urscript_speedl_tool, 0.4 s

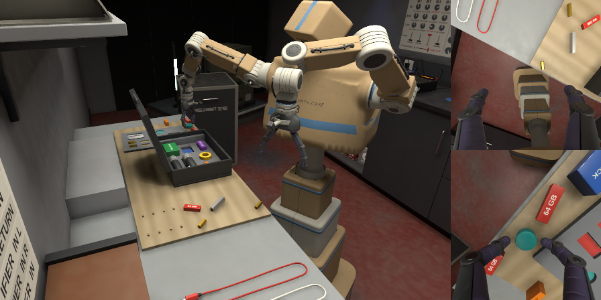R -202 651 1634, 0 100 1, -48 0 -88, 52, tips 0 -35 146, 0 33 146. L 171 457 873, 0 100 0, -79 0 61, 126, tips 0 75 146, 0 -74 147. Base. Camera 686, 0 45 90, 100 1 0

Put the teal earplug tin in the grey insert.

speedl(in_tool([0.000, 0.000, 0.000, 0.00, 0.00, 0.00]), a=5) # right
rq_move(191) # right
set_thumb([0.000, 0.025, 0.000]) # right
set_index([0.000, -0.022, 0.001]) # right
speedl(in_tool([0.000, 0.000, 0.000, 0.00, 0.00, 0.00]), a=5) # left
rq_move(0) # left
set_thumb([0.000, 0.000, 0.000]) # left
set_index([0.000, 0.000, 0.000]) # left
set_base([0.000, 0.000, 0.000])
